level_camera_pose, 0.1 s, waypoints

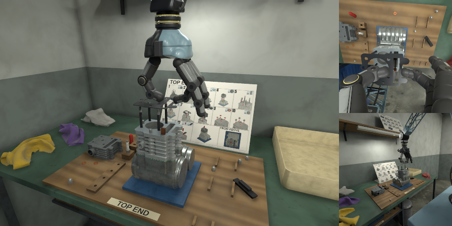R -3 147 489, 0 100 2, 93 1 -37, 27, tips 0 -27 159, 30 94 176, 0 23 160, -30 95 176. Base. Camera 442, 0 35 94, 100 1 0
R499537372500600502593501463027t500500500i500500500m500500500r500500500 B500500500

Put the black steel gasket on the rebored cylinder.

R499538372498600501592502461013t500518490i500501499m500473484 B501500500
